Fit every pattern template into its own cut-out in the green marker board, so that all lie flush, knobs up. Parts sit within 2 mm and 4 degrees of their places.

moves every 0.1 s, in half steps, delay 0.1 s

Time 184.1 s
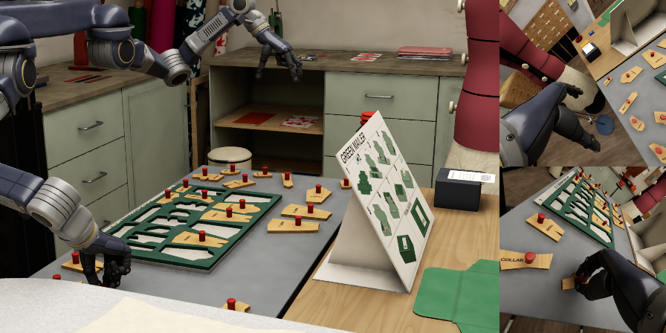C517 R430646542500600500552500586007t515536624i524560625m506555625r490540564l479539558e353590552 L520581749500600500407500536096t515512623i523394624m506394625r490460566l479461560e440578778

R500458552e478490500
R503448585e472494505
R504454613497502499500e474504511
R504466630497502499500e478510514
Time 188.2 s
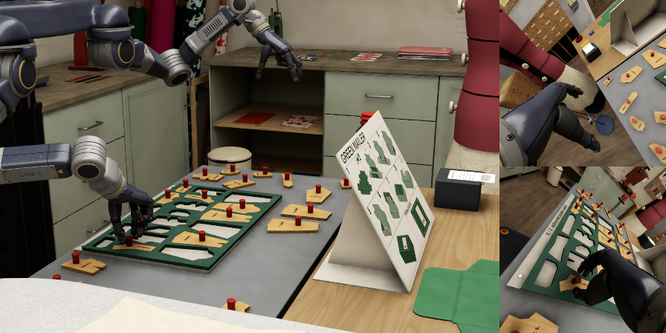C517 R434640595501600502552498585030t515524625i523570626m506569626r490540565l478539559e347598558 L520581749500600500407500536096t515512623i523394624m506394625r490460566l479461560e440578778

R535474455501550502500
R548486439501566502500
R556496431501574502500
R557500429500578500500
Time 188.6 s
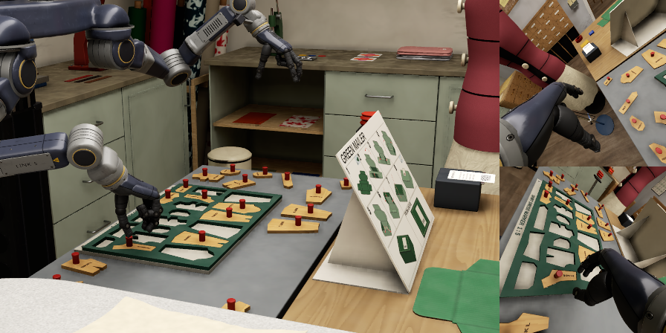C517 R441635586501600502578498562031t515524625i523570626m506570626r490540566l479539560e347596557 L520581749500600500407500536096t515512623i523394624m506394625r490460566l479461560e440578778

R557500429498580501500
R559500428498580501500
R559500428498580501500e550510495
R559500428498580501500e562508494
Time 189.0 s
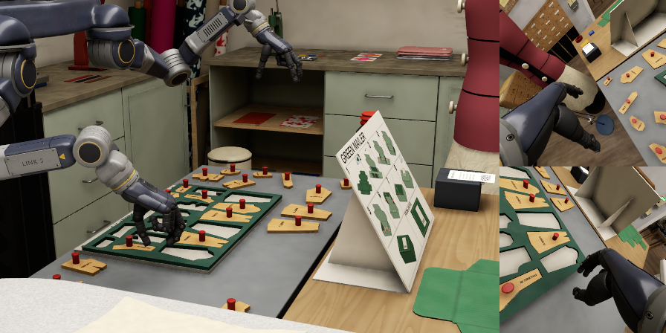C517 R454635570500600502600499508031t515524625i523570626m506570626r490540566l479539560e353599557 L520581749500600500407500536096t515512623i523394624m506394625r490460566l479461560e440578778

R559498428498578501500e574508495
R559500428498578501500e584504498
R559500428498580501500e592496498
R559500428498580501500e600486500
